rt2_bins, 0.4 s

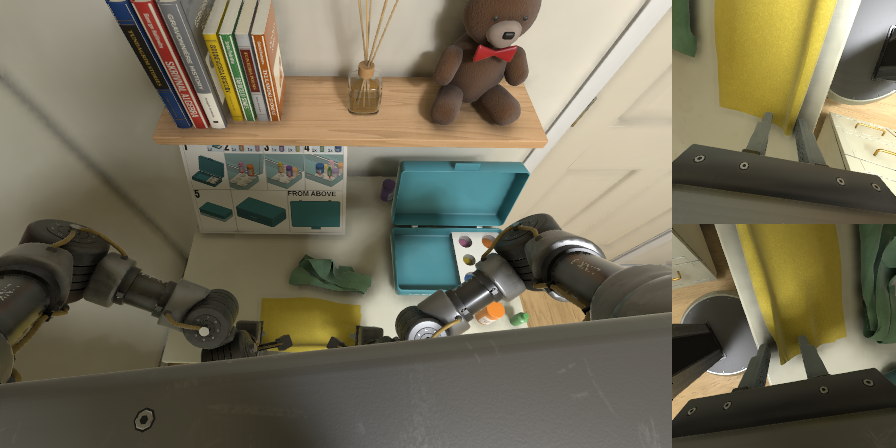R 228 -61 825, 29 22 -93, 95 -18 26, 40. L 261 162 825, 25 -4 -97, -96 14 -26, 32. Base. Head -6 60. Camera 116 -6 1619, 49 -5 -87, -10 -99 0

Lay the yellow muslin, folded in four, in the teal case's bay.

0 130 129 149 128 126 130 162 128 128 139 129 135 128 180 128 128 128 128 128
